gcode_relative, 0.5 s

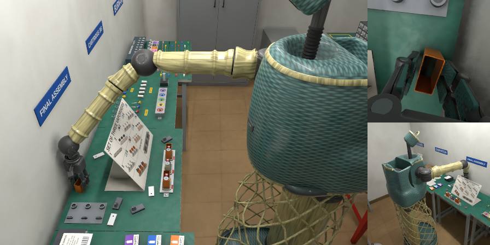R 921 -175 45, 0 1 -100, 95 -31 0, 43. Base. Camera 535 809 1104, -9 -79 -60, -99 11 0

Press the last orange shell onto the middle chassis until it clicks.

G91 G1 X0.0 Y0.0 Z0.0 A0.0 B0.0 C0.0 S17.5
